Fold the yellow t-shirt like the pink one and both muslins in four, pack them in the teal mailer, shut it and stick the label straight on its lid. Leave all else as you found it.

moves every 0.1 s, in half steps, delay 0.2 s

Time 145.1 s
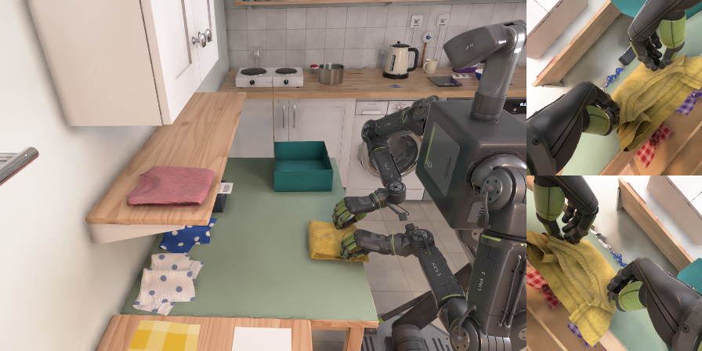C530 R564689491443582497423444470000t515540624i521556626m504556625r487556622l472559609e607637574 L561689458444582510574555461001t514461624i521444626m504444625r487443622l473442610e610666366

R525514500 L522512496t503522503
R525514500t505472503e501506498 L524512498
R525514500t503478504i500499500r500498500l500497500 L524512498
R522514498t501496501i500496498m500498499r500494500l500493500 L522512498
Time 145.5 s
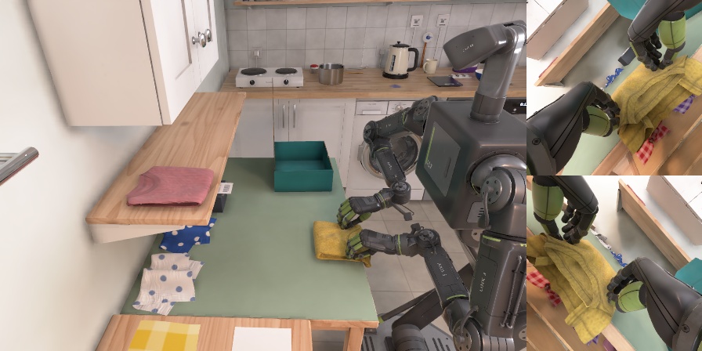C530 R568689491443582497422444470002t515539623i521556626m504556625r487556622l472559609e609638574 L566689458444582510574555462002t515462624i521444626m504444625r487443622l473442610e611666366

R522514498t501505499i500493498m500497499 L522512496t503516503i500501499r500503500l500502500
R516512498t501508497i499493497m500496498 L516512498t501501501i500504499m500501500r500507500l500507500
R506506498 Lt501494498i500505498m500502499
Rt501502499r500499500l501499500 Lt502493498i500506498m500503499
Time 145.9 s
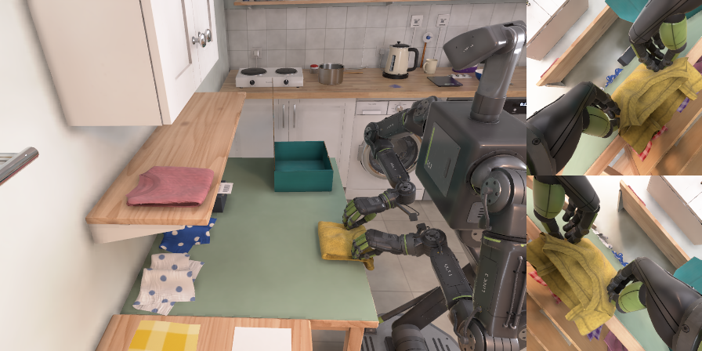C530 R572690491443582497422445470000t515544621i521554625m504554625r487551622l472553610e610639573 L570689458444582510574555461003t515462624i521445625m504444625r487444622l473442610e614667366

Rt501500501i500494498 Lt502497499i500504499
Rt502499501i500495498m501499500 Lt501500500i500503499m500501500
R500498500t502498501 L498498499t501501501i500502500r500501500
R501486502503498503500t502497502i500495499 L497486497497500505500t501503501
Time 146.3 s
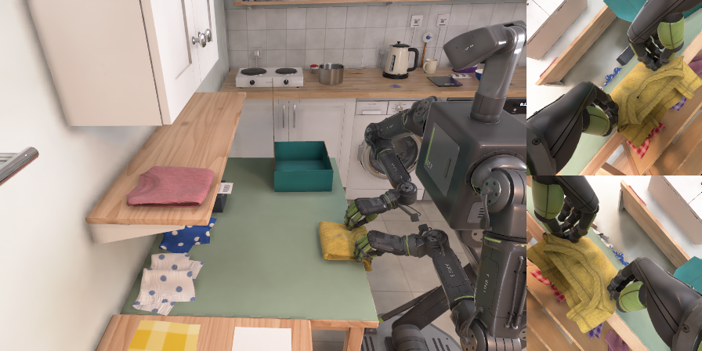C530 R573690491444583497422445470000t514547620i520553625m504553624r487550622l473551609e610640573 L571690458444583509574554461000t514456622i521448625m504447624r487450622l473448610e615667366

R499472502506496509500t501497502i500496499m500499500 L497472497496502507500t501503501i500501500l500501500
R498466501506496509500t501497501 L497464497496502509500t501502501r500501500
R498464499505498509500t501494503i500502500m500503501r500501500 L497464497494500510500t501502501e490498503
R496464501505498509500i500503500r500507500l500505500 L497464497494500510500t501503502i500497501m500497501r500498500l500499500
